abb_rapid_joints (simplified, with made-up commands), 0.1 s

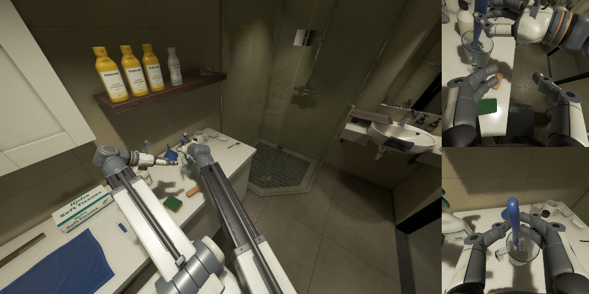R joints -63 96 253 18 -31 62, 415 645 1164, 26 88 -41, 96 -23 13, 9, tips 0 -14 145, 12 12 146, -12 12 146. L joints 87 107 38 57 -108 36, 268 560 1186, 79 -21 -58, 5 -92 39, 57, tips 0 38 146, 12 -37 147, -12 -37 146. Torso joints 690. Camera 27 57 1673, 61 50 -62, 63 -77 0
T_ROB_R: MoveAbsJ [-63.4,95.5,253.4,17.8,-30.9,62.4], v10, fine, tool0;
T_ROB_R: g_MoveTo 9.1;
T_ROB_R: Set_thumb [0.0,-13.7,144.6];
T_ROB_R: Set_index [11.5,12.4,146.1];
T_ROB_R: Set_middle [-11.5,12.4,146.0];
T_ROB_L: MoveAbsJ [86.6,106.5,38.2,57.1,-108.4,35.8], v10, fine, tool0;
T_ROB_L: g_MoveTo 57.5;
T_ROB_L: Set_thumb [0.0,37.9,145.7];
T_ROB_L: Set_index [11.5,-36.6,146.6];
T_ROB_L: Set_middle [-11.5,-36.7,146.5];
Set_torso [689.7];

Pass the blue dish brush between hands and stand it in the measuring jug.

T_ROB_R: MoveAbsJ [-63.3,91.8,248.9,20.5,-27.8,58.8], v300, fine, tool0;
T_ROB_R: g_MoveTo 0.0;
T_ROB_R: Set_thumb [0.0,8.1,133.7];
T_ROB_R: Set_index [11.5,-4.4,138.4];
T_ROB_R: Set_middle [-11.5,-4.4,138.3];
T_ROB_L: g_MoveTo 58.0;
T_ROB_L: Set_thumb [0.0,38.2,145.7];
T_ROB_L: Set_index [11.5,-36.9,146.6];
T_ROB_L: Set_middle [-11.5,-36.8,146.4];
